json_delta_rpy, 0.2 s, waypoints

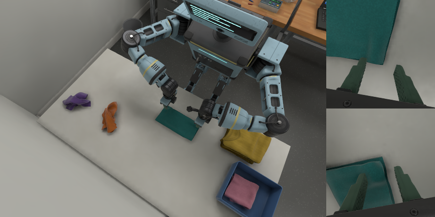R 434 -102 850, 0 0 -100, -100 0 0, 46. L 430 122 850, -1 0 -100, -100 0 1, 47. Base. Camera 876 145 1898, -35 -22 -91, -55 83 1

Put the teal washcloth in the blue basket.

{"right": {"position": {"x": -7.5, "y": -3.5, "z": 27.7}, "rotation": {"roll": -0.1, "pitch": 0.2, "yaw": -0.1}, "grip": 0.46}, "left": {"position": {"x": -7.4, "y": 4.2, "z": 27.9}, "rotation": {"roll": 0.0, "pitch": 0.1, "yaw": 0.5}, "grip": 0.45}}
